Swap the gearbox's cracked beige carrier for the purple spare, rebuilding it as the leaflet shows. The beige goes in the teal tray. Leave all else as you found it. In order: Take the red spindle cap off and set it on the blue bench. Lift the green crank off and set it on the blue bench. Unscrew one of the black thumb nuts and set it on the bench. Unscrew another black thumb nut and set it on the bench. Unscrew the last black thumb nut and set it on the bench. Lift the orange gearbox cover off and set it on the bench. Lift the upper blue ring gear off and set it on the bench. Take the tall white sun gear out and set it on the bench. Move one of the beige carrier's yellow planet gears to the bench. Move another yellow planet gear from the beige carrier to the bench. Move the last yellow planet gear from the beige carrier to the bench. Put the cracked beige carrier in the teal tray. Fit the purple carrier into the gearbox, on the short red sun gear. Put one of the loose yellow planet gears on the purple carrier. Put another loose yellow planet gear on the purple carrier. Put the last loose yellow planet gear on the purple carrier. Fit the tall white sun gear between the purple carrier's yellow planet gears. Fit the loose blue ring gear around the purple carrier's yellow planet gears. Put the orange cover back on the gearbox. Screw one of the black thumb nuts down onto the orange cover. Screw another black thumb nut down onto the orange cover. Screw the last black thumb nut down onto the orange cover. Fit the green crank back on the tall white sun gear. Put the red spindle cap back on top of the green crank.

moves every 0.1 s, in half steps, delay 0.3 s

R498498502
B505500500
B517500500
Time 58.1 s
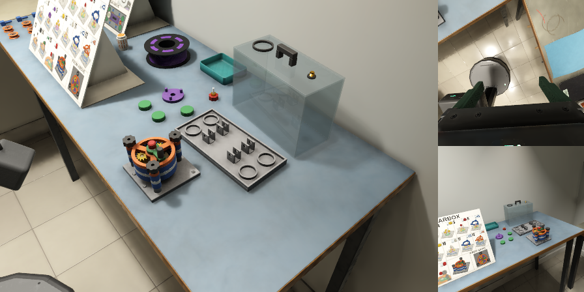C543 R444586284500600500531500405110e370492327

B533500500
B547500500
B554500501
B554500501
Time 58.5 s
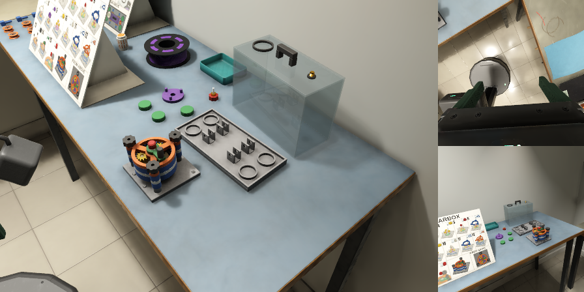C543 R448585285500600500531500405110e373492328

B548500500
B537500500
B521500500
hold
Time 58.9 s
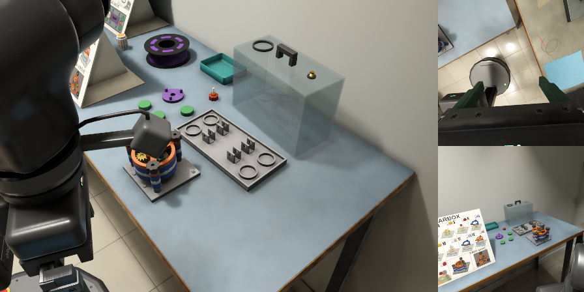C543 R470586292500600500531500405110e393492335

hold
hold
hold
R504502502
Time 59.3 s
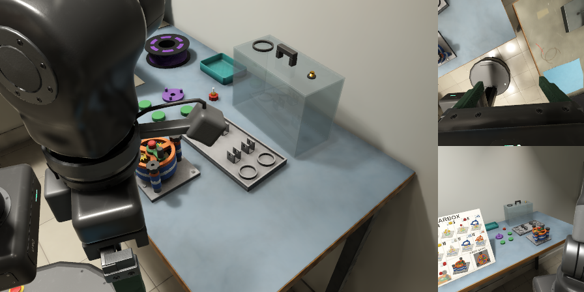C543 R477585295500600500531500405110e403492338

hold
hold
hold
R496502516500498500460
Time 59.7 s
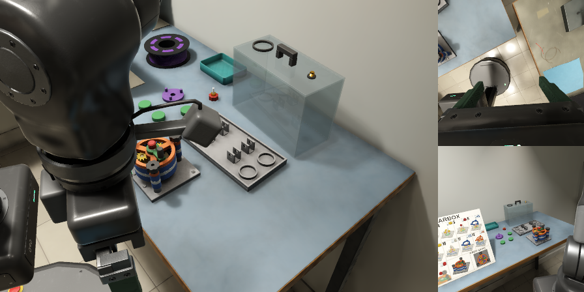C543 R477586295500600500531500405110e403492338

R494506533500496500460
R490514563500492500460
R489520591500488500500
R486524615500486500460
R482528627500484500461
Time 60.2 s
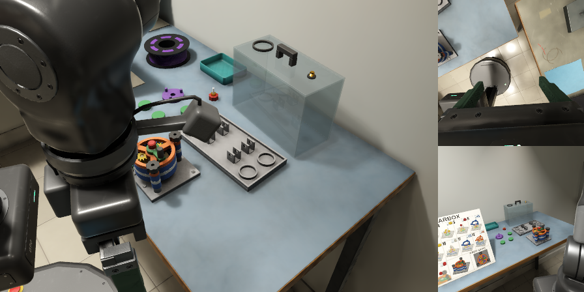C543 R477586298500600500532500405110e402492339

R482530631500484500500
R482530631502484498500
R484530631502482498500
R482530631502482500500
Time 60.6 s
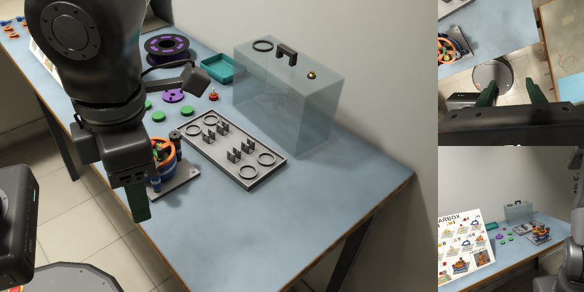C543 R474592320500600499542500409048e396490345

R484530629502484500500
R484528625502484500500
R487524607502486500500
R489518585502490500500
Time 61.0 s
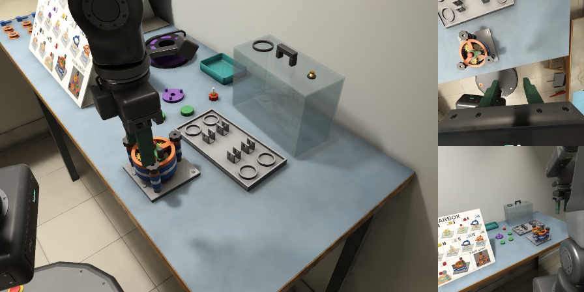C543 R471598348500600499553500415047e393490350

R493512558502492500500
R496508536
R498504518
hold
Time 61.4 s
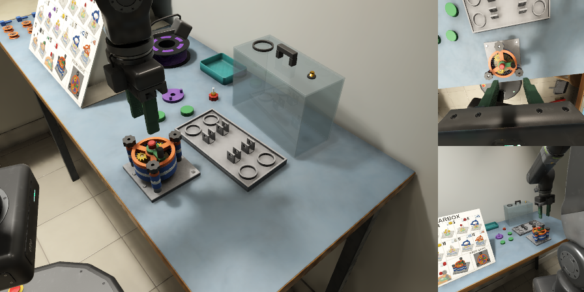C543 R468604371500600499561500421047e395490355

hold
hold
hold
R498504498500516500479
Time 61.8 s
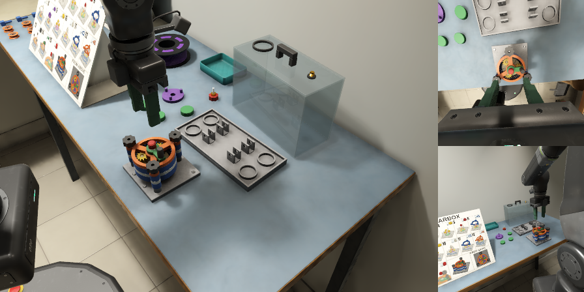C543 R467605376500600500563500422047e396491356

R498510498500538500500
R500518500500568500500
R500524500500594500500
R498530500500608500500
R498530500500612500500
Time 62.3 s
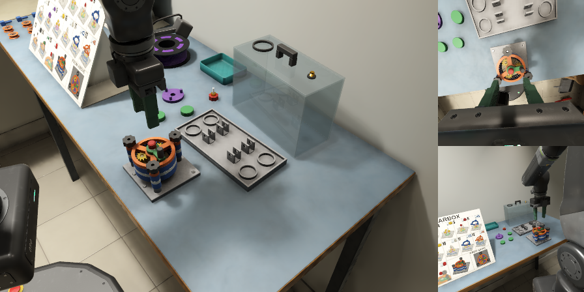C543 R467606376500600500552500415044e397491357

R500528500500612500500
R500528500500606500500
R498526500500586500500
R498522500500560500500
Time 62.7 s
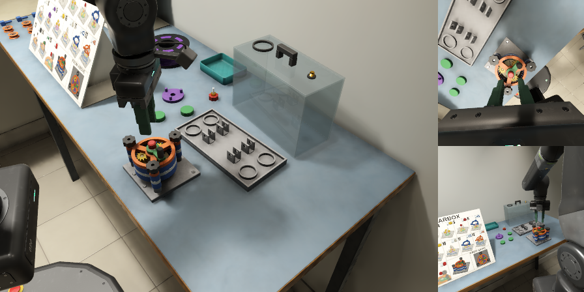C543 R467612376500600500479500402026e400492359

R500524500500532498500
R500528500
R498526500
R498520500500500500473
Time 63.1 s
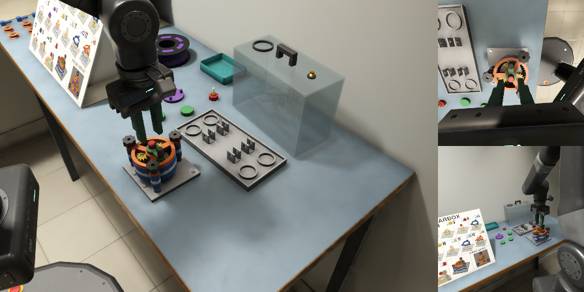C543 R467618376500600500425500434026e404493361

R498512500
hold
hold
hold
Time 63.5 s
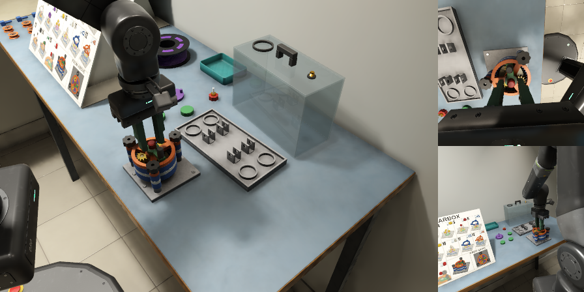C543 R467623376500600500422500437026e408494363

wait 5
R500496500
hold
hold
R498490500
R498482500
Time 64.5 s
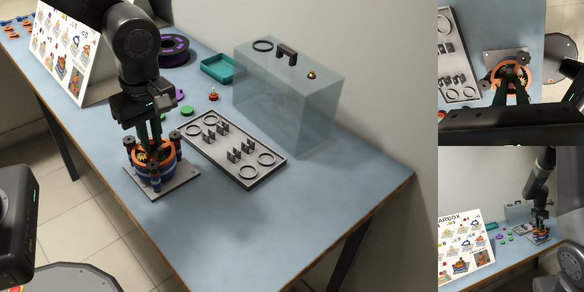C543 R467624376500600500422500437015e409494363

R498472500
R498468498
R498478498
R498482500
R498488500
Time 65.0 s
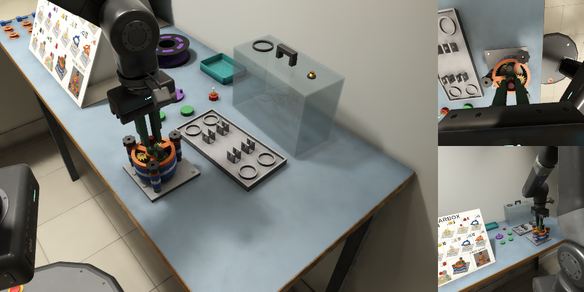C543 R467620376500600500422500437015e406494362

hold
hold
hold
hold
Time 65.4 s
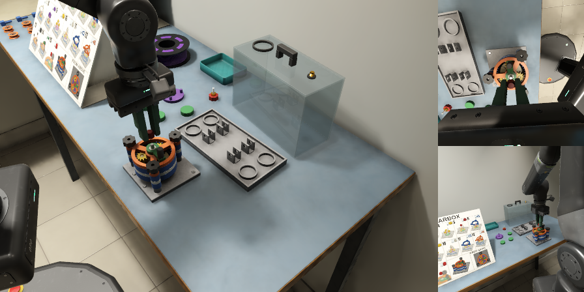C543 R467617376500600500422500437015e403493360

hold
hold
R498502498
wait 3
R500490496
R502482486
R505484462
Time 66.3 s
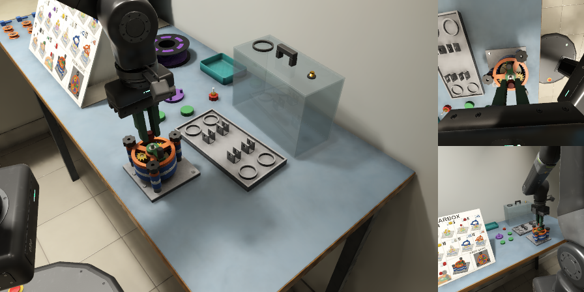C543 R467617376500600500422500437015e404493360

R510494437
R515510413
R518526402
R515552415
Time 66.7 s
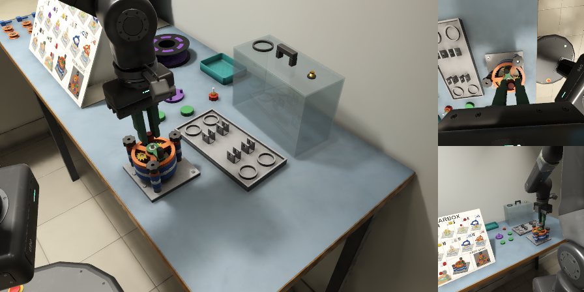C543 R468615370500600500422500437015e402492358

R510576439
R504588466
R502586486
R498570498
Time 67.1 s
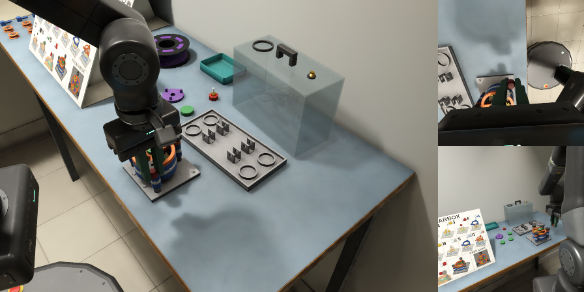C543 R471623352500600501422500437015e409493354

R498550500
R498532500
R498520500
R498510500
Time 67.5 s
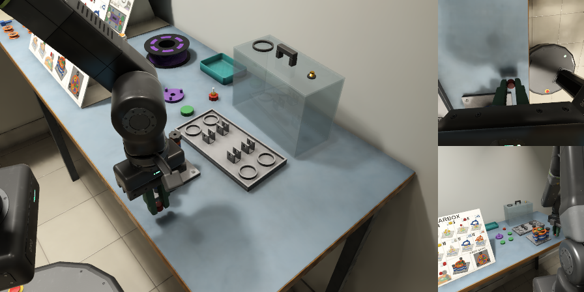C543 R472640349500600500422500437015e425500356

hold
hold
R498500500500500500512
hold
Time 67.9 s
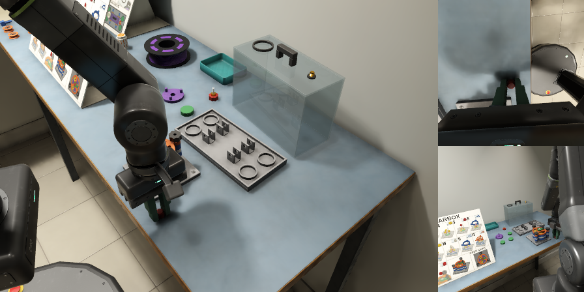C543 R472644349500600500422500437015e430503357

hold
hold
hold
hold
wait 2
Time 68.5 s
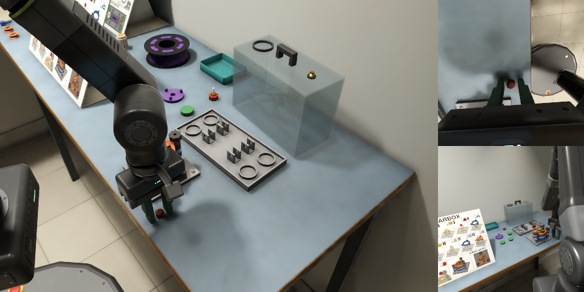C543 R472644349500600500422500437027e430503357

R498486502
R498472502500500500509
R498448500
R498428500
R497408506
R496402518
R491416539
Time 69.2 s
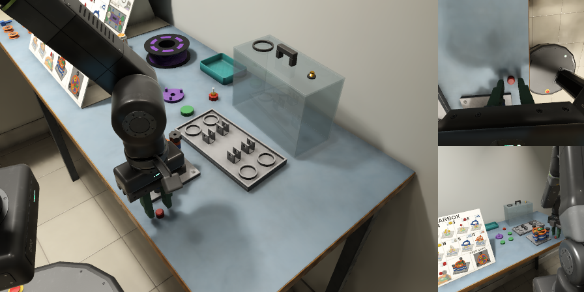C543 R472638349500600500422500437027e425500356

R488440563
R486468583
R483488589
R484498579
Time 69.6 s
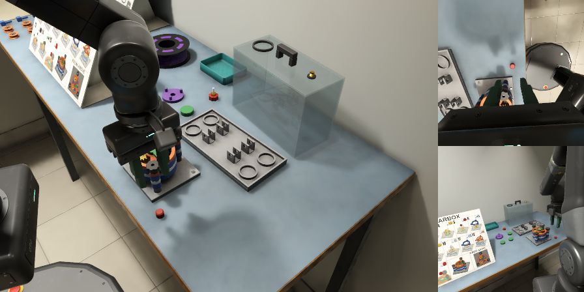C543 R471619353500600500422500437036e407493354

R488502561
R494508535
R496512516
R497510506
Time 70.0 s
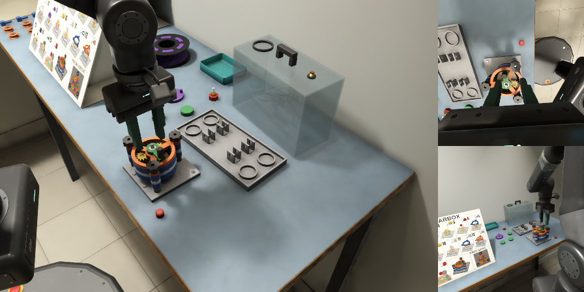C543 R468614371500600500422500437036e402492358

hold
hold
hold
R500508498
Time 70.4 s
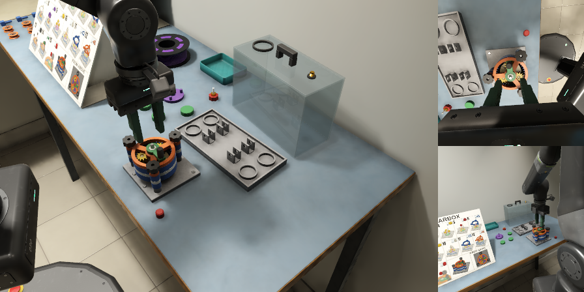C543 R467616376500600500422500437036e403493360

R500520498
R500534498
R500538498
R498532498
R498522500
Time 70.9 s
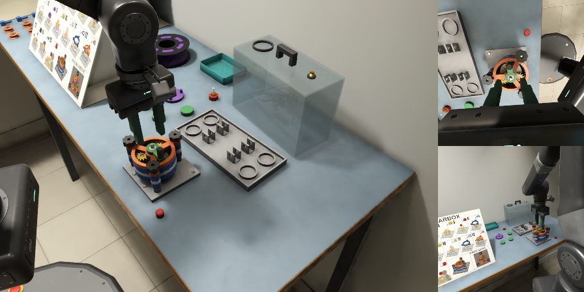C543 R467619376500600500422500437036e405493361

R498510500
hold
hold
R500498498500500500464
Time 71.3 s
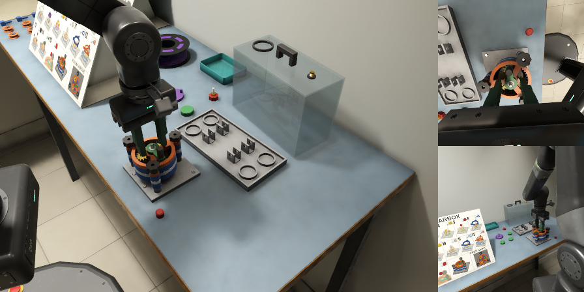C543 R467625376500600500422500437036e410495364

hold
R498500500
hold
R498500500
hold
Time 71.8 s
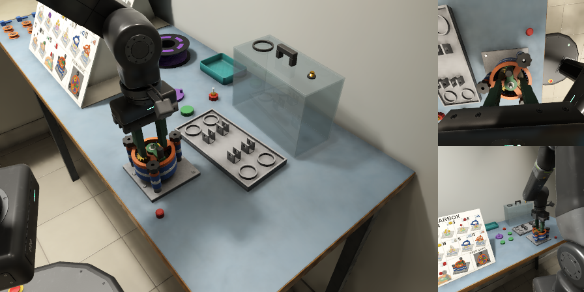C543 R467626376500600500422500437034e410495364

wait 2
R498490500
R498478500
R498470500
R500472500
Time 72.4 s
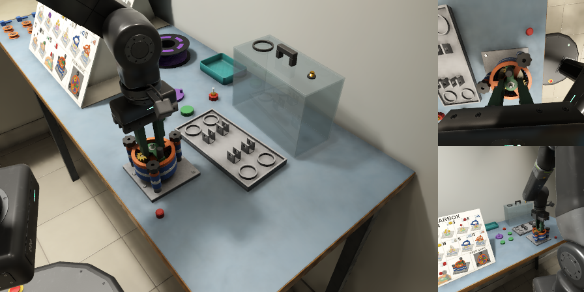C543 R467626376500600500422500437024e410495364

R500482500
hold
hold
R498500498
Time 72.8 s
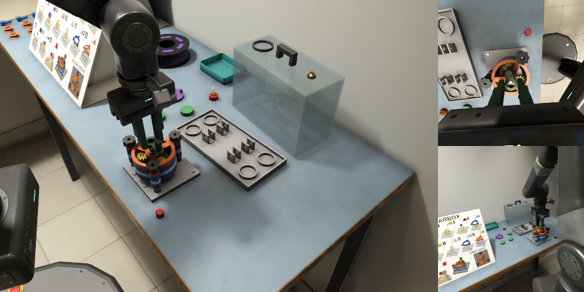C543 R467621376500600500422500437024e406494362

hold
hold
R494490503
R487482508
R465486524
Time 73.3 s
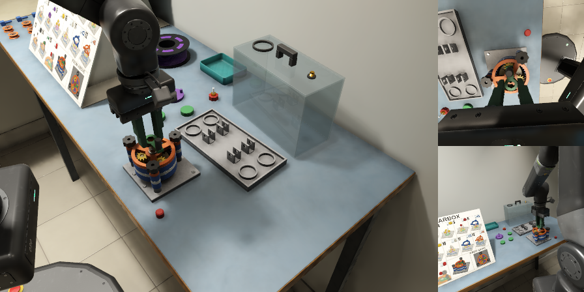C543 R467620376500600500422500437024e406493361

R441494539
R419500554
R408508561
R419532552
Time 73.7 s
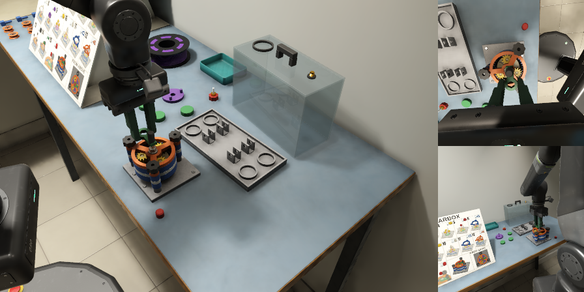C543 R462618379500600500422500437024e402492361

R441556539
R469578522
R487588508
R496576501
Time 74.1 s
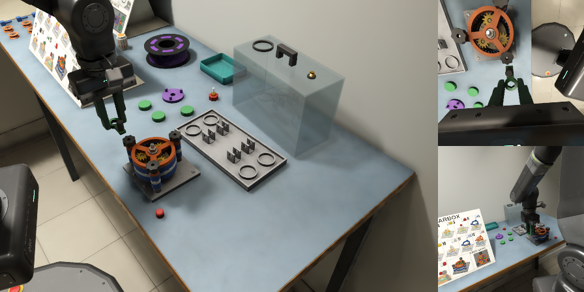C543 R445622391500600499422500437024e394491362

R498556500
R498536498
R500522498
hold
